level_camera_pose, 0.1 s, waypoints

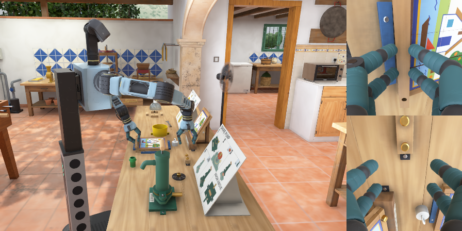R 89 594 1456, 0 100 0, -100 0 -6, 65, tips 19 -41 131, 19 41 131, -19 41 131, -19 -41 131. L -242 659 1628, 39 92 3, 92 -39 6, 12, tips 18 12 131, 19 -16 131, -19 -15 131, -19 14 130. Base. Camera 706, 0 29 96, 100 -1 0
R522648614500600500400500494065t500500500i500500500m500500500r500500500 L440665657539592503592461506012t500500500i500500500m500500500r500500500 B500500500

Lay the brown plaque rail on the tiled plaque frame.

R522648614500600500400500493066i500499500r500501500 L440666657538592502592462506000t500489496i500518492m500516493r500486494
